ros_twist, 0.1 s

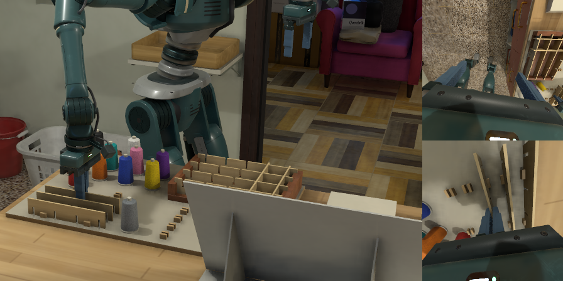R 145 -671 43, 0 0 -100, 20 -98 0, 3. L 410 -75 323, 0 0 -100, 0 -100 0, 110. Base. Camera 1154 -1819 772, -47 81 -36, 86 51 3

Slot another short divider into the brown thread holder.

right_twist: {linear: {x: 0.000, y: 0.000, z: 0.079}, angular: {x: 0.00, y: 0.00, z: 0.00}}
right_gripper: {position: 0.000}
left_twist: {linear: {x: 0.000, y: 0.000, z: 0.000}, angular: {x: 0.00, y: 0.00, z: 0.00}}
left_gripper: {position: 0.110}
cmd_vel: {linear: {x: 0.000, y: 0.000}, angular: {z: 0.00}}
